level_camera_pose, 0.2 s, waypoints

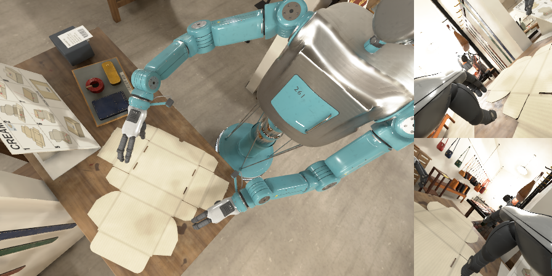R -134 681 204, -8 89 -45, -31 -45 -84, 96, tips 15 -12 123, 21 106 124, 4 106 125. L 103 751 -18, -47 85 -23, 72 52 46, 45, tips 15 -17 124, 21 -77 125, 4 -77 125. Base. Camera 822, 15 93 34, 99 -16 0
R466670301492589455469455416096t500500500i500500500m500500500 L526688245453585477572552546045t500500500i500500500m500500500 B500500500

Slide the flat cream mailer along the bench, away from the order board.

R454684317484583447469445423096 L522693247454584471571554545046
